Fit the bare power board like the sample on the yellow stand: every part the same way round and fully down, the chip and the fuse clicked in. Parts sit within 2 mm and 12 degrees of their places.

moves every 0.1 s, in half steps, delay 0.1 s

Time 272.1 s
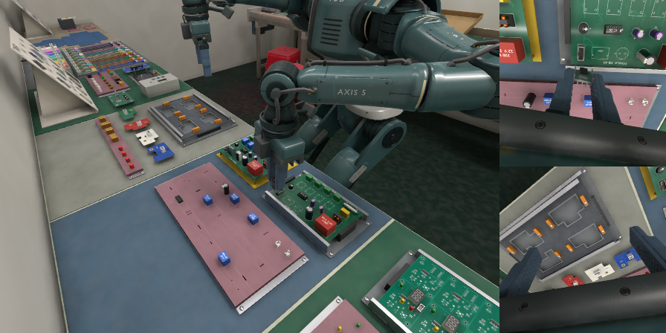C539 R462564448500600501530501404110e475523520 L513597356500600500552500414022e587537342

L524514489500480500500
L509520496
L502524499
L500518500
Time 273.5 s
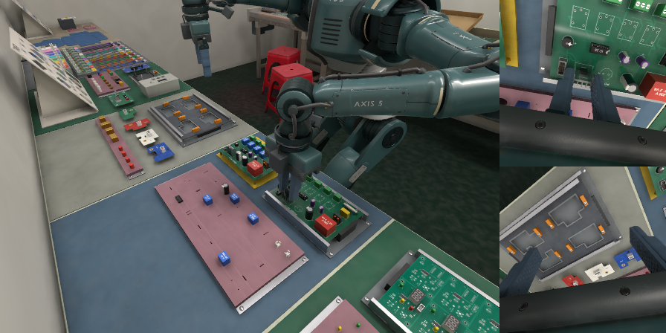C539 R462564448500600501530501404110e475523520 L516603355500600498559499419022e590538342

hold
hold
L500502500500500500510
L500502500500500500508
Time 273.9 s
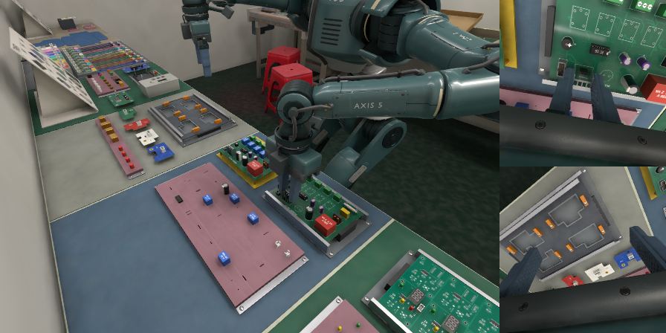C539 R462564448500600501530501404110e475523520 L516604355500600498559499419022e590538342

hold
hold
L500492500
L500482500
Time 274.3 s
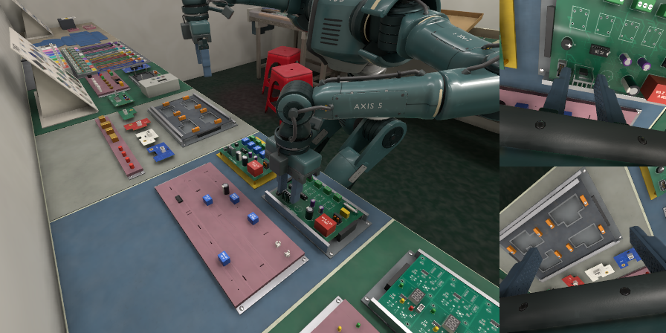C539 R462564448500600501530501404110e475523520 L516604355500600499559499419030e590538342

L497474500
L496474501
L486476505
L466480511
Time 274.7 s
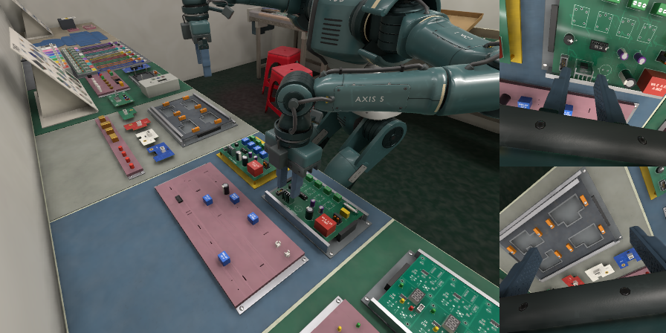C539 R462564448500600501530501404110e475523520 L516599355500600498559499419030e589537342

L444488515
L426496521
L416500525
L410504527e409502516
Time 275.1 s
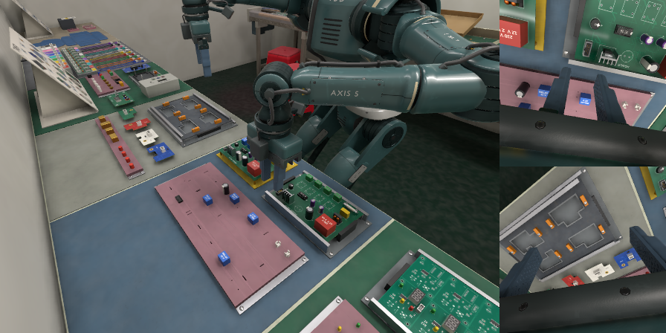C539 R462564448500600501530501404110e475523520 L503597358500600498559499419030e574538342

L412508526
L420516523501500502500
L434522519
L457522513500500500500
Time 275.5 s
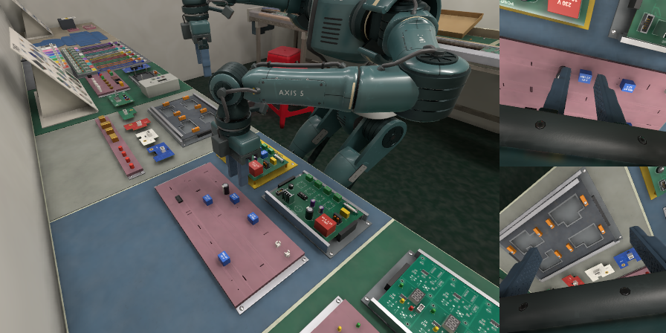C539 R462564448500600501530501404110e475523520 L485599363500600499559499419030e557540347

L478518507
L492510503
hold
hold
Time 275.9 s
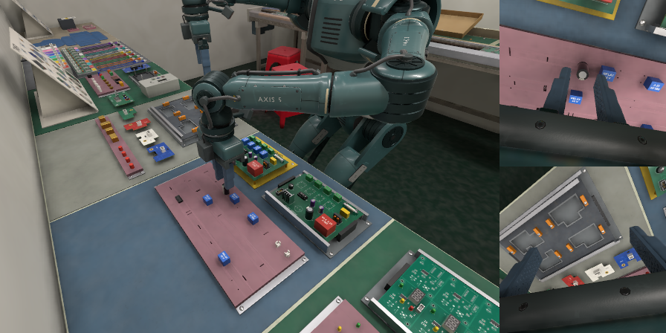C539 R462564448500600501530501404110e475523520 L481602365500600499559499419030e554541348

L500508500501500502493
L500516500
L500518500
L500514500
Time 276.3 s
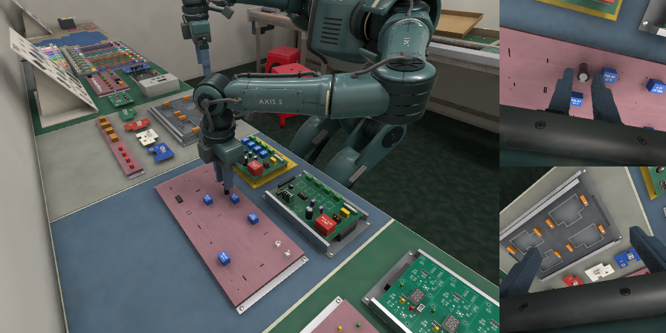C539 R462564448500600501530501404110e475523520 L481605365500600499559500419023e554542348

L500508500
L500504500
L500502500
hold
